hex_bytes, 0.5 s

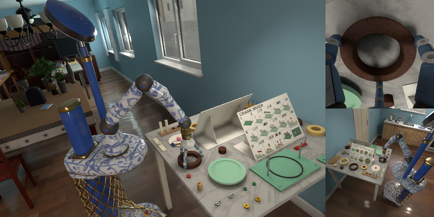R 35 846 1076, 0 100 1, 42 -1 91, 142, tips 0 -84 145, 68 38 147, -67 38 148. Base. Camera 876, -7 41 91, 99 16 0

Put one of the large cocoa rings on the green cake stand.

8B29A54D48008008001CF80080080080780C7FA800800800800800800
